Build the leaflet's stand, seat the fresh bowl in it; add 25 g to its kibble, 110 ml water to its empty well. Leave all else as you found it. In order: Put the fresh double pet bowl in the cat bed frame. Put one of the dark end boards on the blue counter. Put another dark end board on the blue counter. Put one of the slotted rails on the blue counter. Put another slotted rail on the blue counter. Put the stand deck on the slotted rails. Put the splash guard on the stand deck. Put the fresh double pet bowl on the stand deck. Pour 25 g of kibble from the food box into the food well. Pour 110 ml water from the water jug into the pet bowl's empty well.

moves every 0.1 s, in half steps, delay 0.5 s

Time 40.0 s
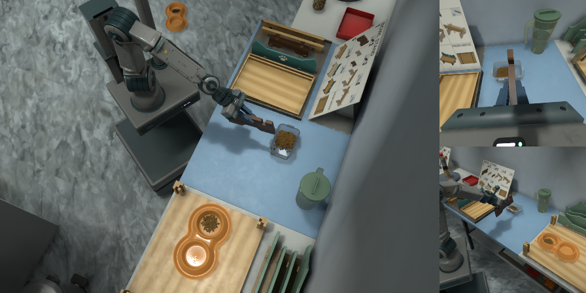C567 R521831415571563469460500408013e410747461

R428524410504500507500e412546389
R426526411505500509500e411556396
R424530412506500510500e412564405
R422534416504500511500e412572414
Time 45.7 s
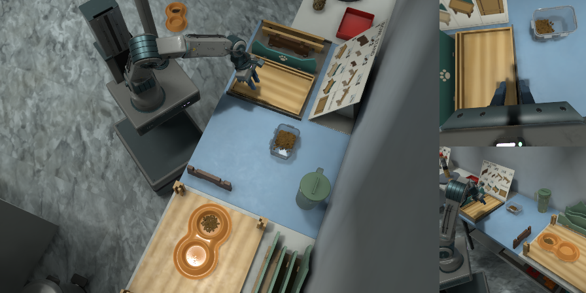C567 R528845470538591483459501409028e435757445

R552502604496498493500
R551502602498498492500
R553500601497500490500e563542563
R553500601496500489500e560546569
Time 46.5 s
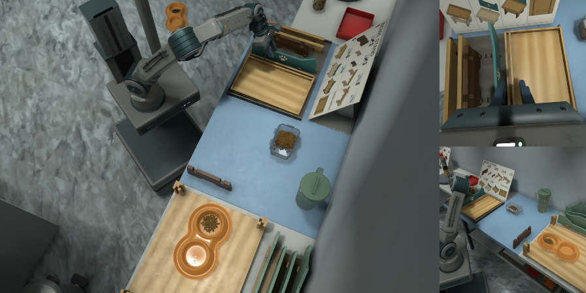C567 R549846511544588481459501409028e465770464

R516498528498500492500
hold
hold
hold
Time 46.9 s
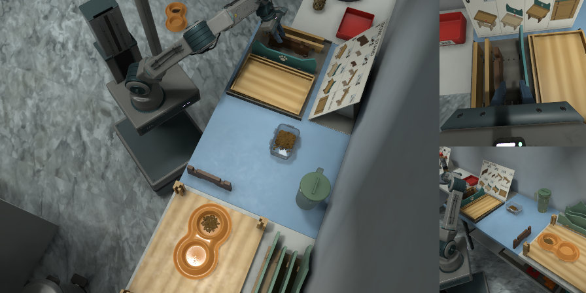C567 R559846530551583478459500409028e474779479

hold
R507514496500498500500
R517530493
R522542490499498503500
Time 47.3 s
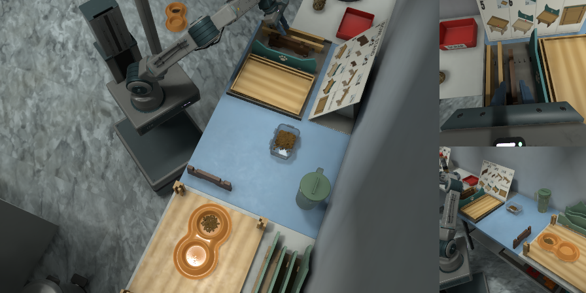C567 R562846536554581476459501409028e475781483

R523542492501498502500
R522540490500498500500
R524538489
R522536490
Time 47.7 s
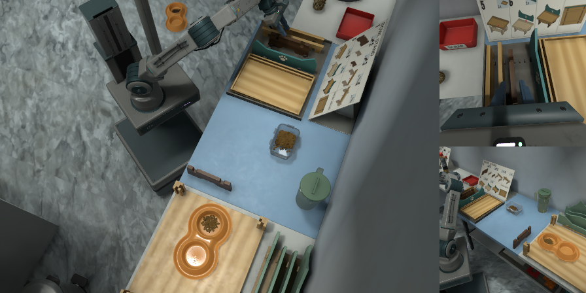C567 R563848535555580477460501408028e476782483

R518530492
R510520494
hold
hold
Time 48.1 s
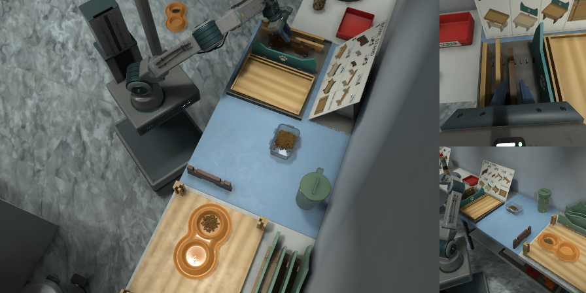C567 R568856533554581477461500408028e480787483

R500498500500500500472
hold
hold
hold
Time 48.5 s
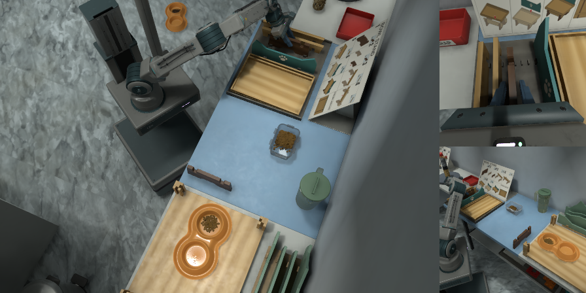C567 R571861532554581477461500408028e481789483

hold
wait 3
R498498501
hold
hold
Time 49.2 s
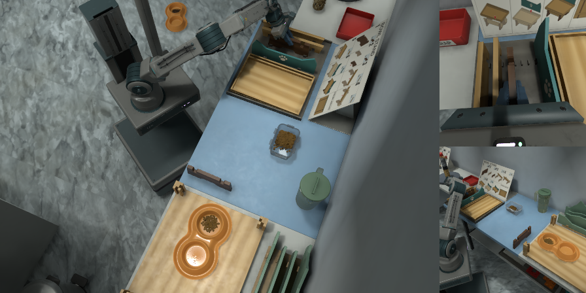C567 R571861532554581477461500408013e481789483

R497474499
R499450498e492486493
R499426498e488480491
R497422495
R489418485
R479422468
R466434444
R453448421
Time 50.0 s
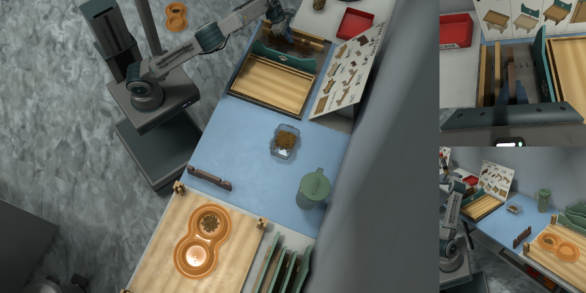C567 R571853532554581477461500408013e480787482

R444464405
R441478400e431442427
R441494400
R439500401
